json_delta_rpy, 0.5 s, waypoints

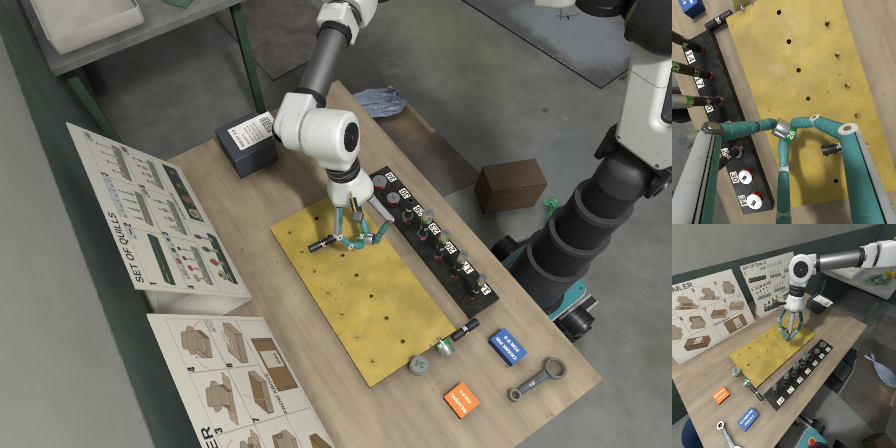R 480 -224 90, -9 24 -97, 58 -77 -24, 24, tips 0 -18 198, 16 9 199, -17 9 199. Base. Camera 765 130 946, -25 -43 -87, -82 57 -4

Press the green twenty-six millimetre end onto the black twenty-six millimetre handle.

{"arm": {"position": {"x": -64.6, "y": -9.6, "z": 51.7}, "rotation": {"roll": 41.6, "pitch": 21.1, "yaw": -5.3}, "grip": 0.05, "thumb": {"thumb_x": 0.0, "thumb_y": 8.2, "thumb_z": -2.5}, "index": {"index_x": -19.5, "index_y": -5.6, "index_z": -6.5}, "middle": {"middle_x": 19.5, "middle_y": -6.6, "middle_z": -6.5}}, "base": {"forward": -0.1, "left": 0.4, "turn_left": 0.0}}
